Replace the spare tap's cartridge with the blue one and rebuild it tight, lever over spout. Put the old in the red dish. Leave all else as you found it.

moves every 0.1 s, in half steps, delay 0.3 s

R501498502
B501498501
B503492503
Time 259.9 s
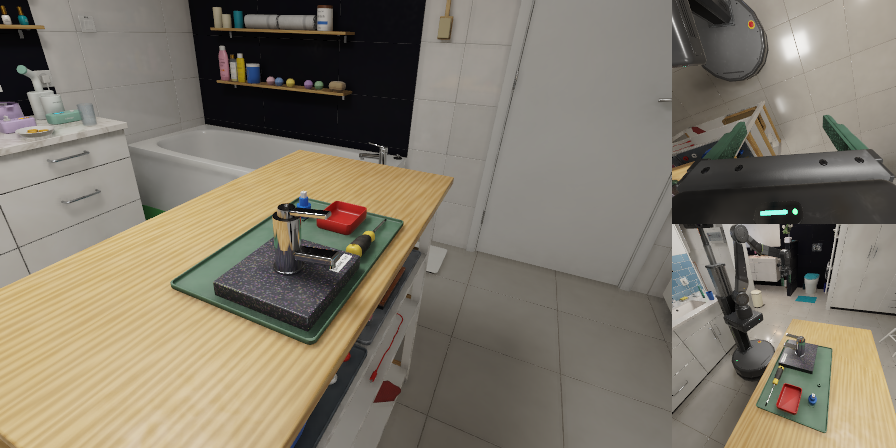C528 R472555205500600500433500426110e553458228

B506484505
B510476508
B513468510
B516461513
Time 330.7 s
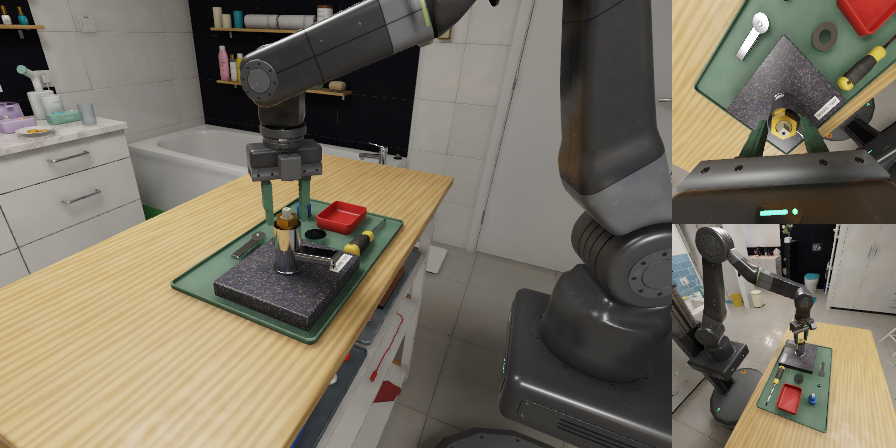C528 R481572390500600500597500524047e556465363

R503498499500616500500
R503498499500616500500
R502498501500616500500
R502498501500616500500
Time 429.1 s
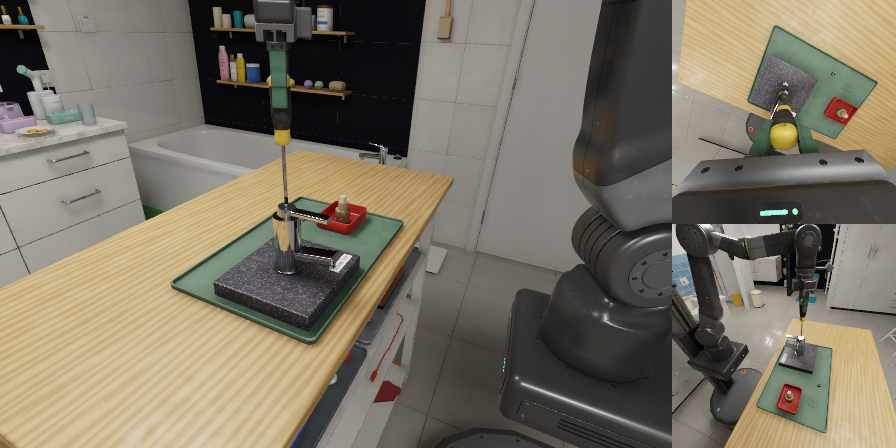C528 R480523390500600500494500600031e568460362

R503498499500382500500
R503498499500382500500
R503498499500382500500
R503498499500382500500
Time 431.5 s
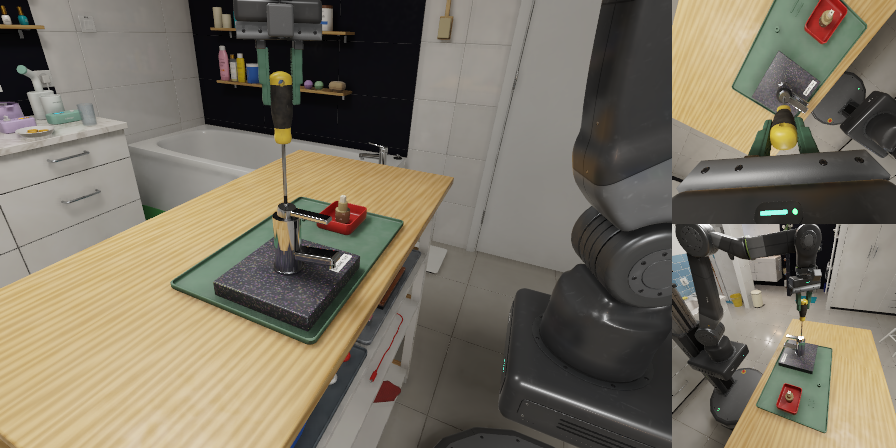C528 R480524390500600500598500520031e568460362

R501506498499620502500
R501506498500622500500
R501506498500620500500
R501506498499620502500
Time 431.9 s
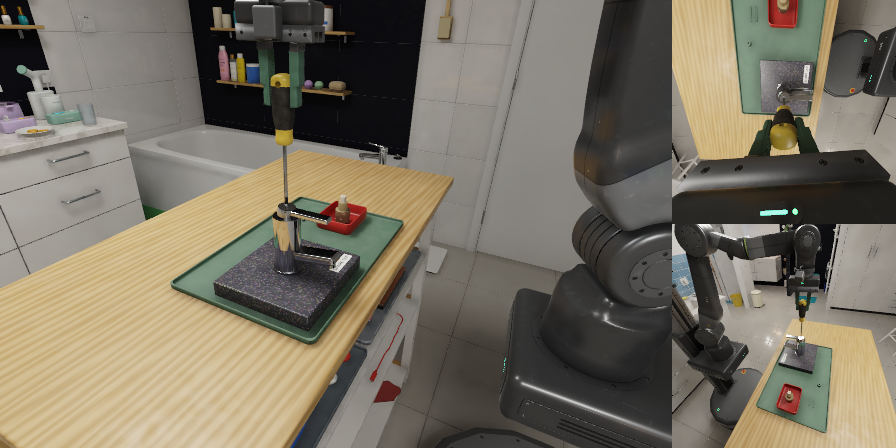C528 R481524390500600500590500457031e569460362

R501506498499622502500
R500506500499622502500
R498506499499620502500
R498506499500620500500
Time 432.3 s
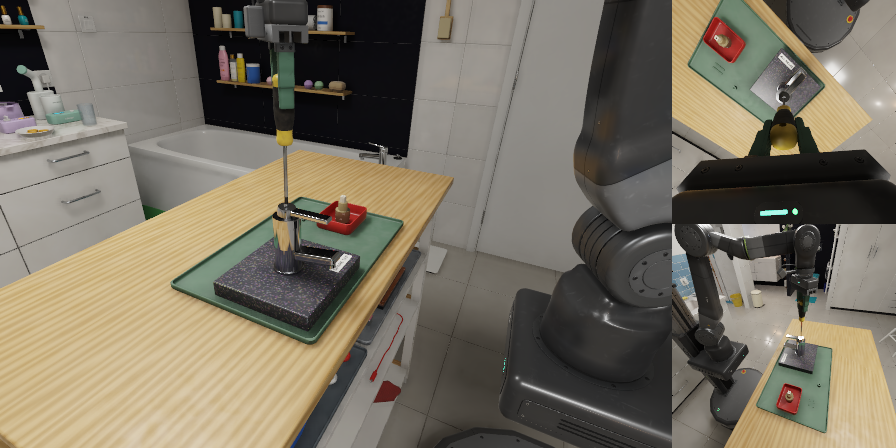C528 R481524390500600500523500403031e569460362

R498506499500620500500
R500506500499620502500
R500506500501622503500
R500506500500622500500
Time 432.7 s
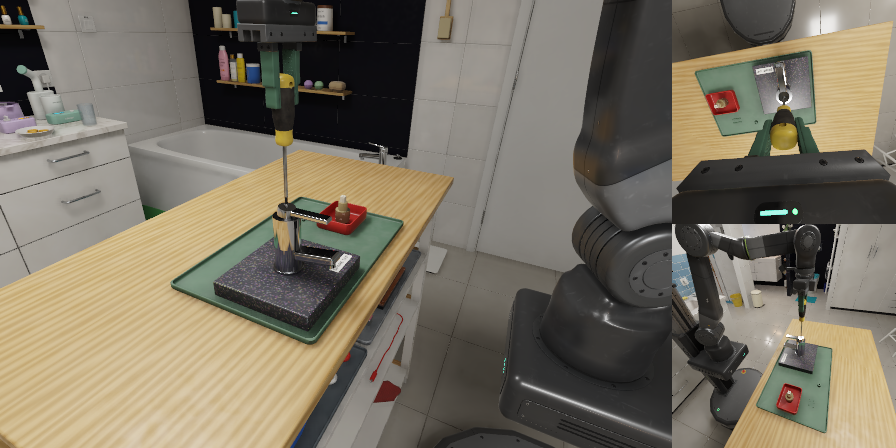C528 R481524390501600500439500421031e568460362

R498506499500620500500
R500506500500620500500
R500506500500620500500
R500506500500620500500
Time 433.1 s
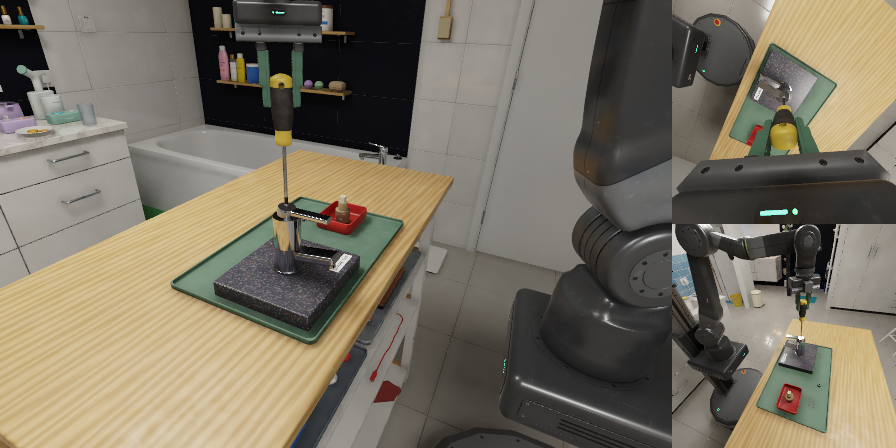C528 R480524390500600500400500498031e568460362

R500506500500622500500
R502506501500622500500
R502506501500612500500
R502506501500572500500
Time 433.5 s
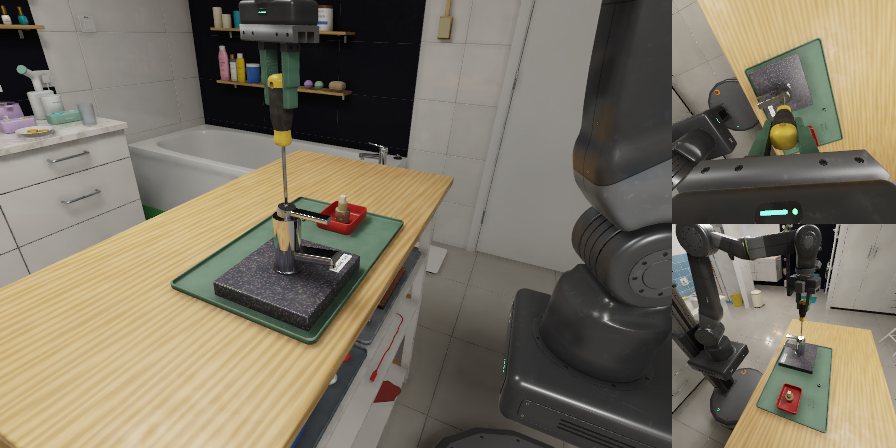C528 R480524390500600500435500576031e568460362

hold
hold
hold
R501498498
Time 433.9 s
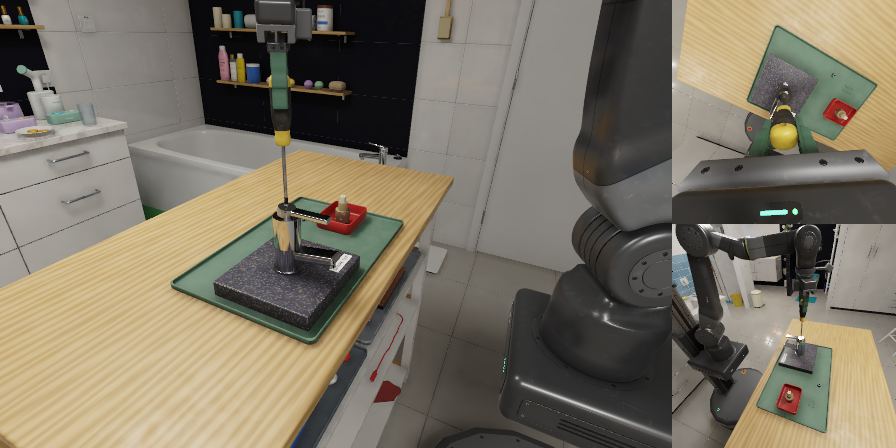C528 R480524390500600500494500600031e568460362

R503488499500494500500
R503486499500452500500
R503490499500406500500
R503496499500386500500
R503498499499382502500
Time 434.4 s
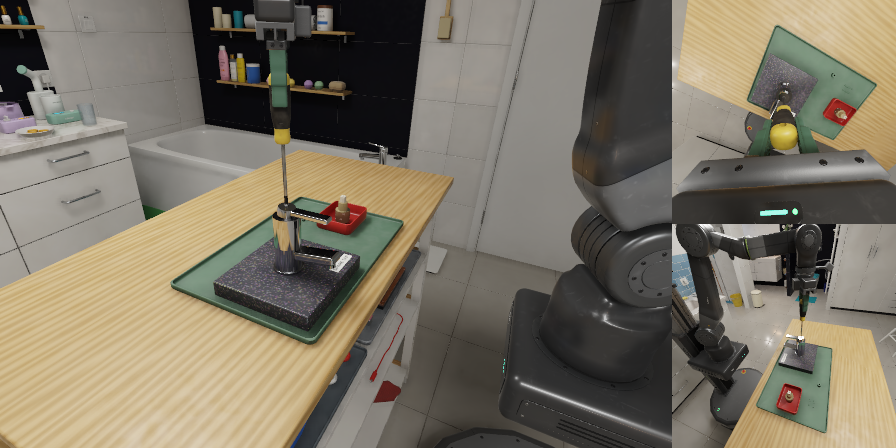C528 R480523390500600500488500599031e568460362

R503498499499382502500
R503498499500382500500
R504498498500382500500
R504498498500382500500
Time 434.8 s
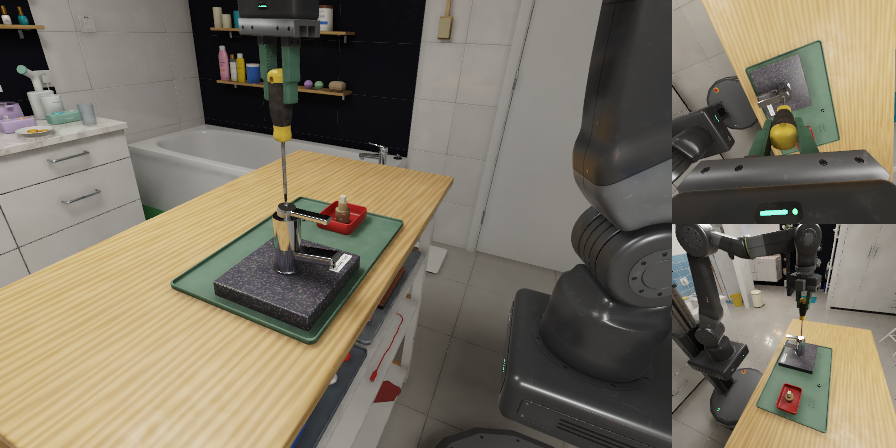C528 R480522390500600500412500547031e569460362

R504498500500380500500
R503498502500380500500
R503498502500382500500
R504498500502382501500
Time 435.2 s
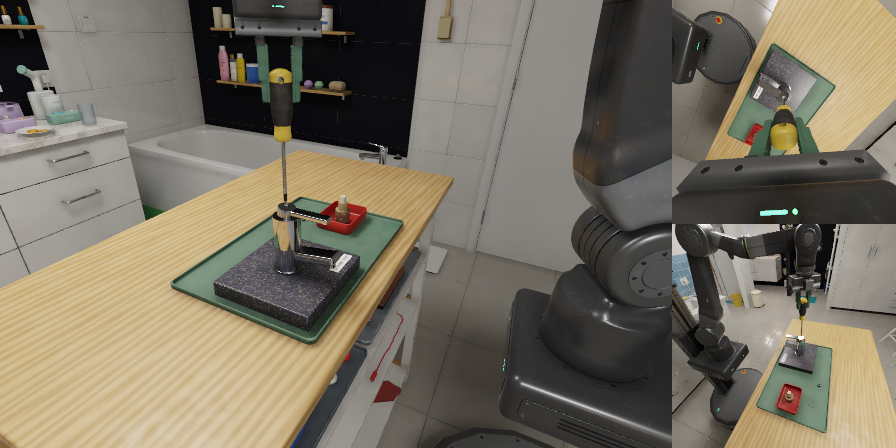C528 R480522390500600500408500462031e569460362

R503498499502382501500
R503498499500382500500
R502500501500380500500
R503498502500380500500
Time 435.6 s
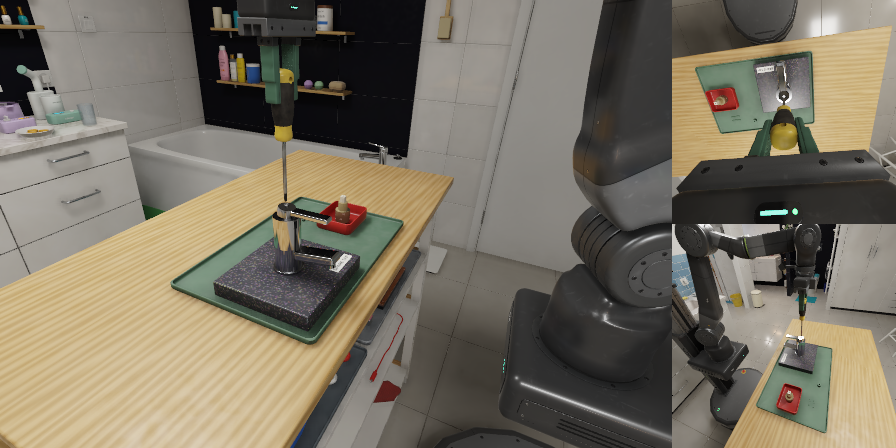C528 R481522390500600500461500408031e569460362

R503498502500382500500
R502498501500382500500
R500498500500382500500
R500498500502382501500
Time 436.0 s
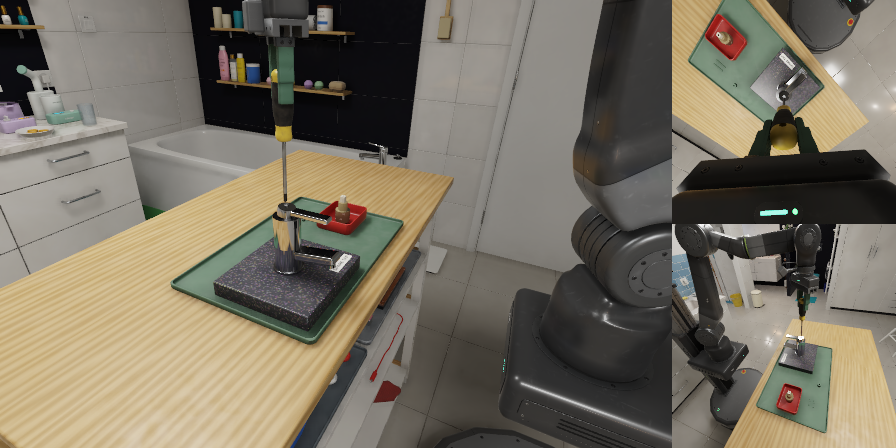C528 R481522390500600500547500412031e569460362

R502502501502380501500
R503504499500388500500
R503510499500430500500
R503514499500484500500
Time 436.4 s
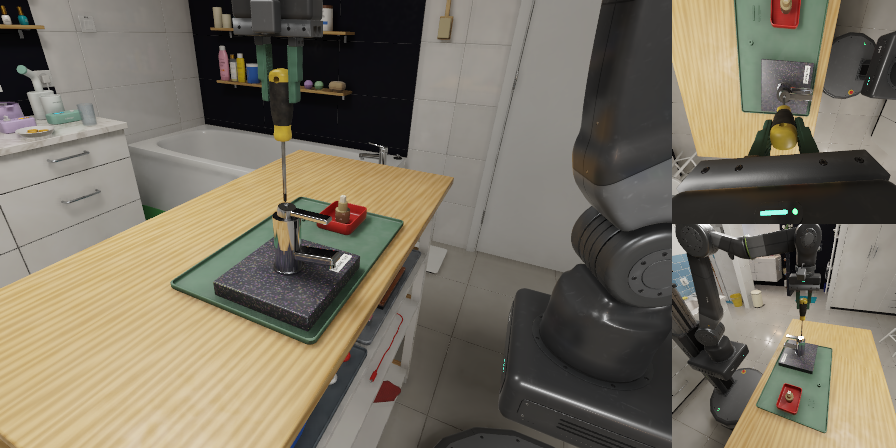C528 R480523390500600501600500492031e568460362

R503510499499546502500
R503508499499594502500
R501506498500616500500
R501508498498620499500
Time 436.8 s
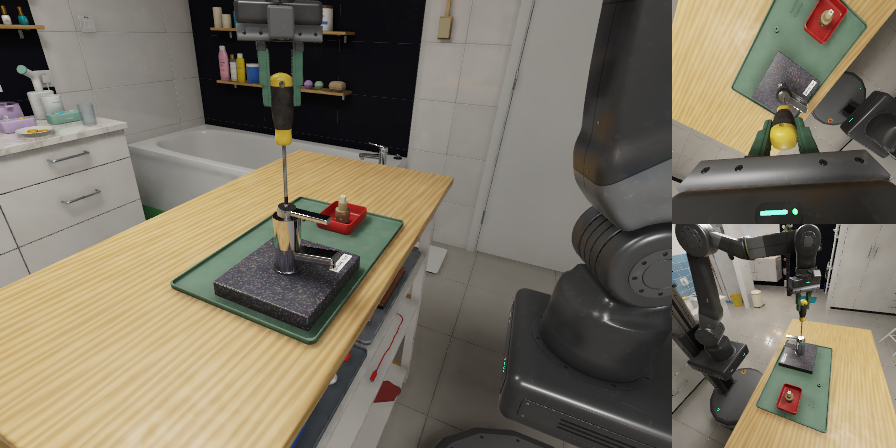C528 R480524390500600501599500516031e568460362

R501508498497620501500
R501508498499620502500
R501508498499620502500
R499508497499622502500
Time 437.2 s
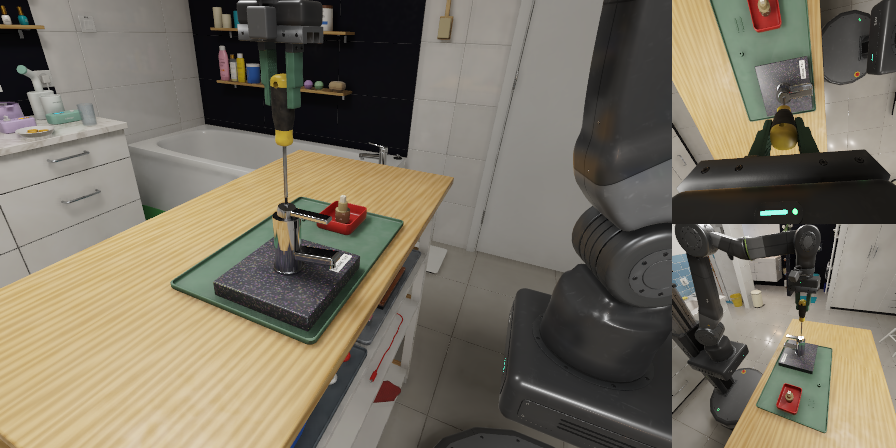C528 R481524390500600500571500429031e569460362

R498508499499622502500
R498508499499620502500
R498508499499620502500
R498508499499622502500
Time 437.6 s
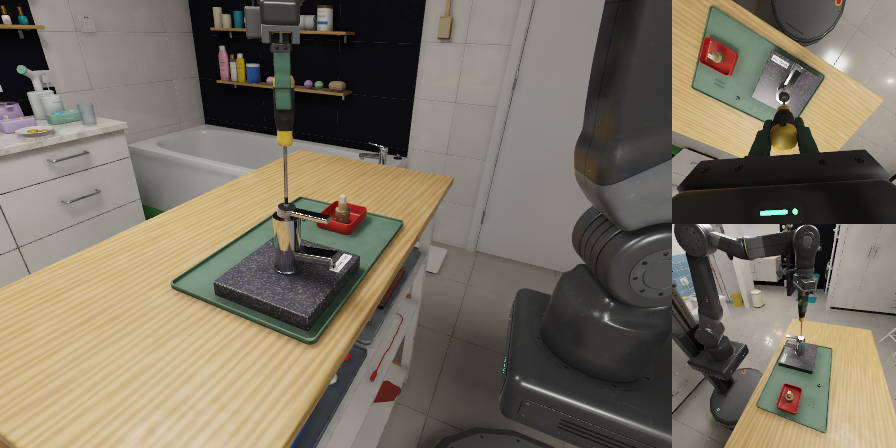C528 R481524390500600501501501400031e569460362

R498508499499622502500
R498508499500620500500
R498508499500620500500
R499508502500622500500
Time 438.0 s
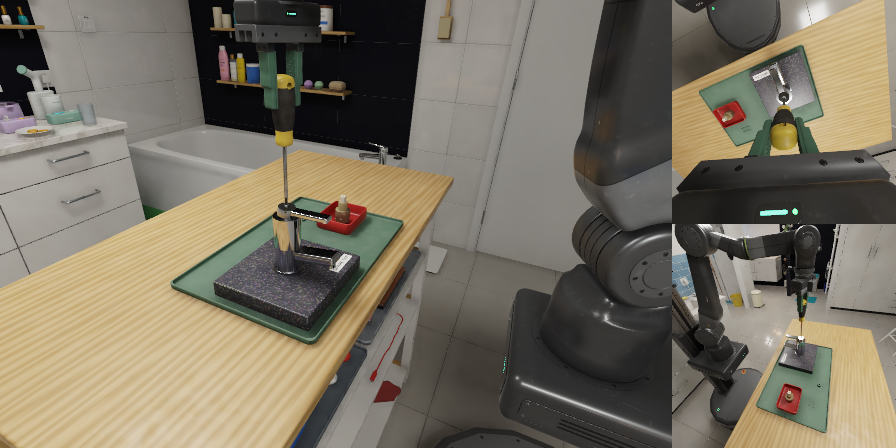C528 R481524390500600500416500445031e569460362

R499508502499622502500
R500508500500620500500
R500508500500620500500
R500508500500622500500
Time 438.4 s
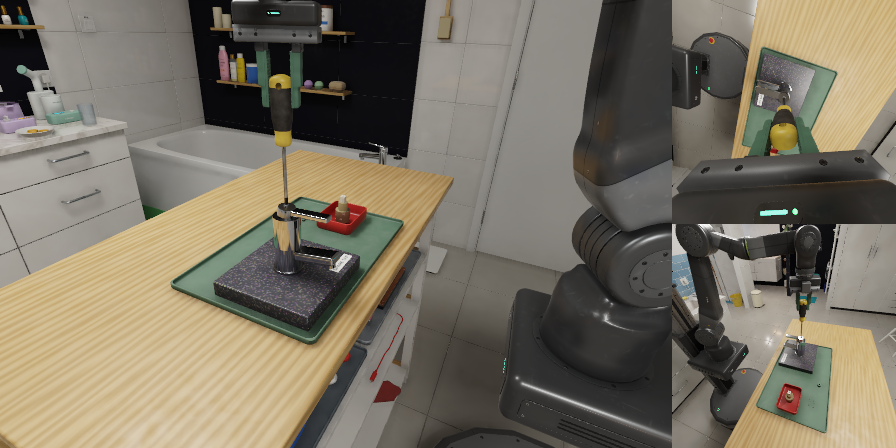C528 R480524390500600500402500520031e568460362

R502508501500622500500
R502508501500612500500
R502508501500572500500
hold
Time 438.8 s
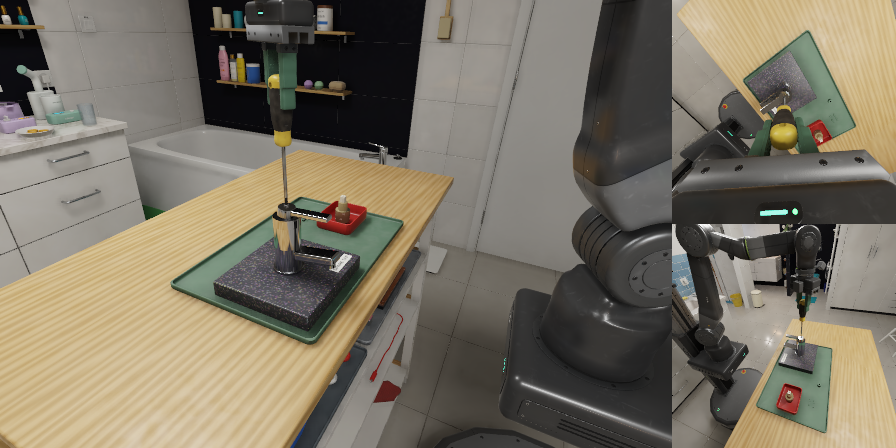C528 R480524390500600500464500593031e568460362

R500508500500506500500
hold
R500506500
R500498500
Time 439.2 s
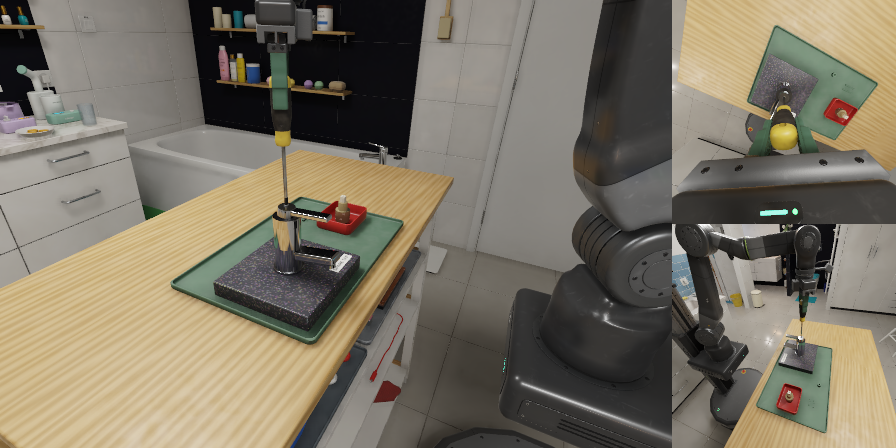C528 R480524390500600500494500600031e568460362

R500490500500494500500
R501488498500452500500
R504490498500406500500
R504496498500386500500
R503498499499382502500
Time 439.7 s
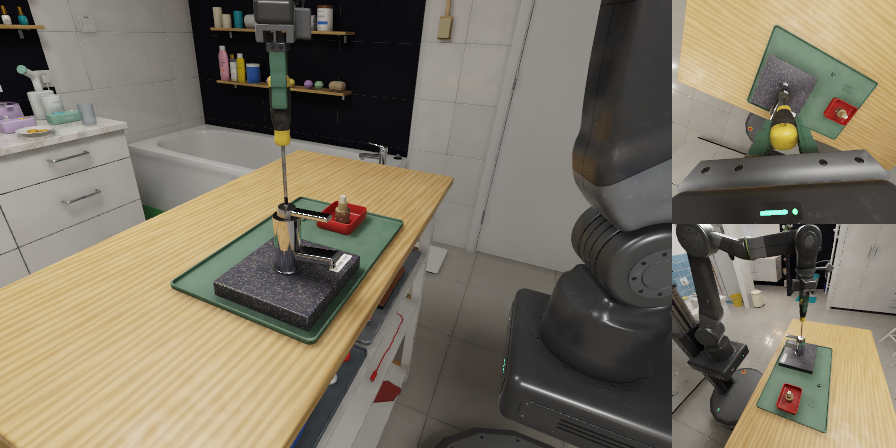C528 R480524390500600500492500600031e568460362

R503498499499382502500
R503498499500382500500
R503498499500382500500
R504498500500380500500
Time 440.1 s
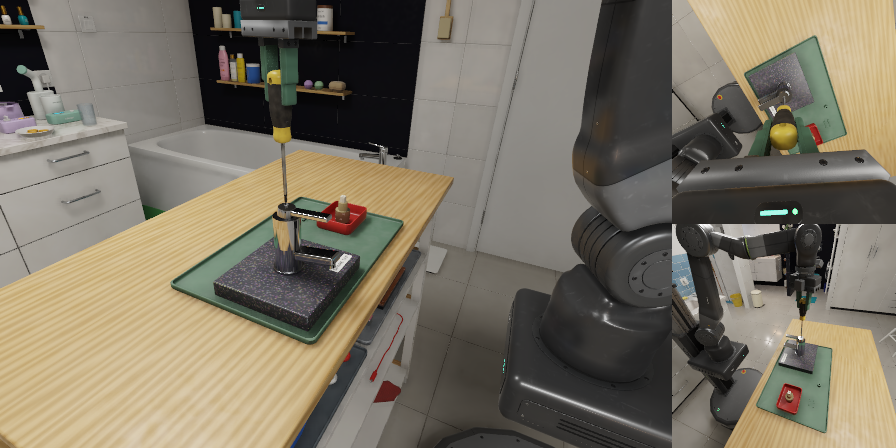C528 R480523390500600500425500566031e568460362

R504498500500380500500
R504498500502382501500
R503498499502382501500
R504498500500382500500
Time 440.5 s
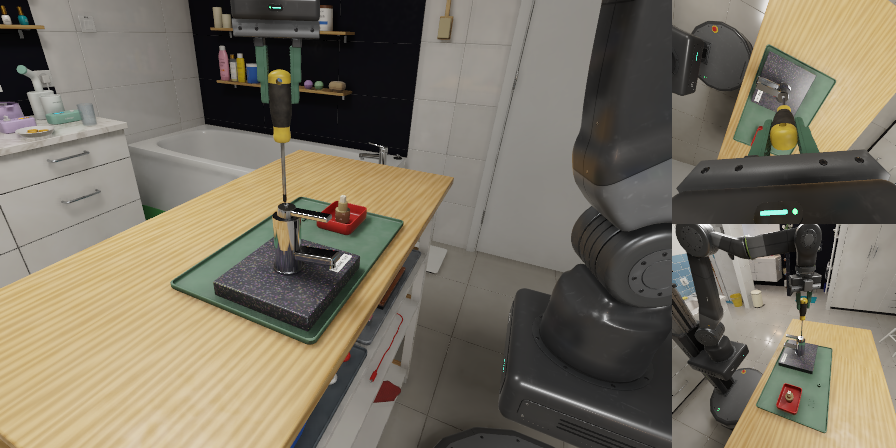C528 R480523390500600500401500483031e568460362

R503498502500382500500
R502498501500380500500
R502498501500380500500
R502498501500382500500
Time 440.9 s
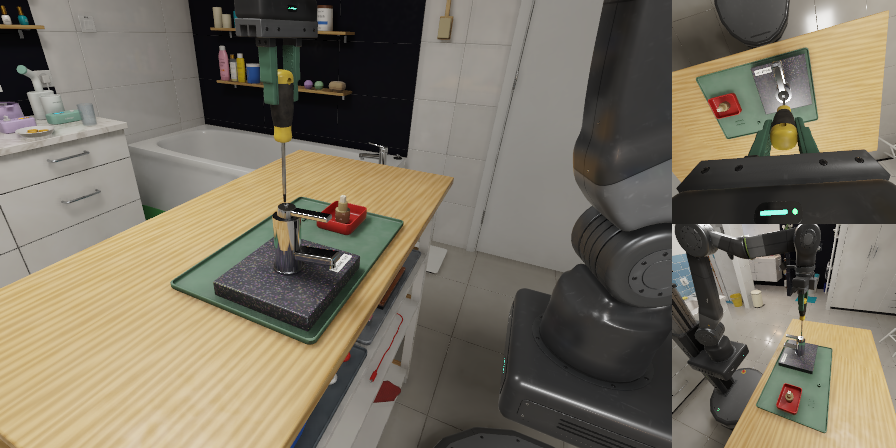C528 R480523390500600500451500413031e569460362

R502498501500382500500
R503498499502382501500
R502500501502382501500
R502500501500380500500
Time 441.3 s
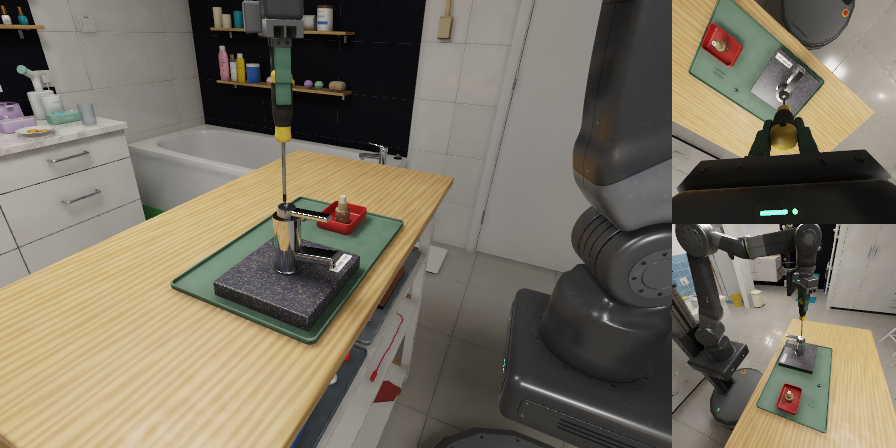C528 R480523390500600500537500407031e568460362

R502500501500380500500
R503502499500390500500
R503510499500430500500
R503514499500482500500
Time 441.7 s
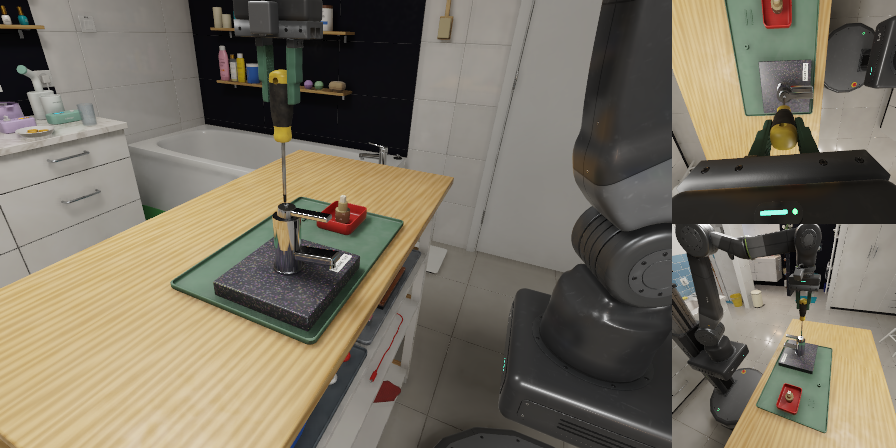C528 R480523390500600500595500470031e568460362

R503510499499546502500
R503510499499594502500
R501508498498616499500
R501508498498620499500
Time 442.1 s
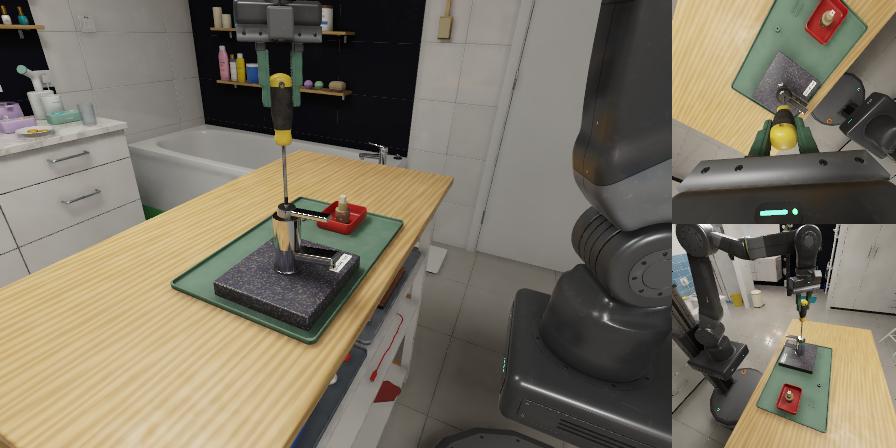C528 R480524390500600500599500516031e568460362

R501508498499620502500
R501508498499620502500
R499508497499622502500
R499508497499622502500
